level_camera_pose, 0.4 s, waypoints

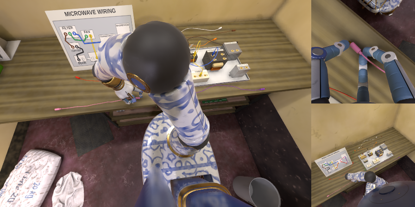R -119 589 296, 28 96 5, -94 29 -21, 20, tips 0 -38 148, 7 4 146, -7 4 146. Base. Head -7 66. Camera 1455, 0 91 41, 100 0 0
R470647324528596505406529479020t500500500i500500500m500500500 B500500500 E500500

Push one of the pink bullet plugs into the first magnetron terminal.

R470647324565575514427566484020t500499499i500501501m500500501
